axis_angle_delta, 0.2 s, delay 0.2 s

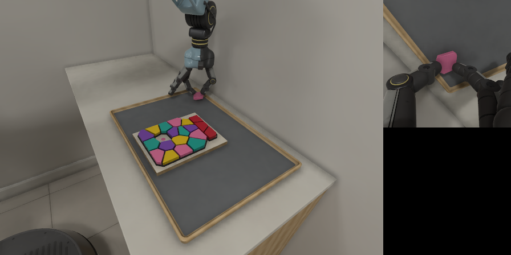R 879 208 56, 1 0 -100, -88 48 -1, 18, tips 0 -22 176, 30 110 169, 0 20 179, -30 109 169. Camera 509 -448 444, 37 70 -62, 89 -45 2

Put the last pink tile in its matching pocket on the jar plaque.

position: -2.0 -1.7 2.8; rotation: 0.01 0.02 -1.00 24.8; gripper: 0.4; thumb: 0.0 1.4 -0.6; index: 0.0 -0.9 0.5; middle: 0.0 -2.2 -1.0; ring: 0.0 -0.2 0.1
